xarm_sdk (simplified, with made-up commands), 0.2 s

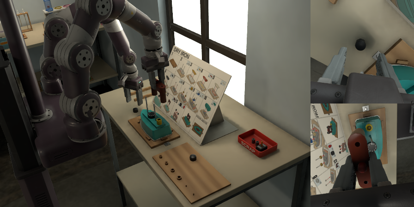R 395 -72 1052, 1 -1 -100, -100 -1 -1, 28. L 369 146 883, 0 -1 -100, 46 -89 0, 58. Base. Camera -113 -1151 1664, 36 79 -51, 88 -46 -10
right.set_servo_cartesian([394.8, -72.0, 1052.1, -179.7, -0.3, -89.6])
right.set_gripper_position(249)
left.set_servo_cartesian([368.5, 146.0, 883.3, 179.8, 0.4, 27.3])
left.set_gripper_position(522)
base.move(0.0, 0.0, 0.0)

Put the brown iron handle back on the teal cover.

right.set_servo_cartesian([392.3, -61.3, 1045.3, -179.8, 0.1, -89.6])
right.set_gripper_position(2)
left.set_servo_cartesian([368.5, 152.1, 866.3, 180.0, 0.0, 31.8])
base.move(0.1, 0.0, 0.0)
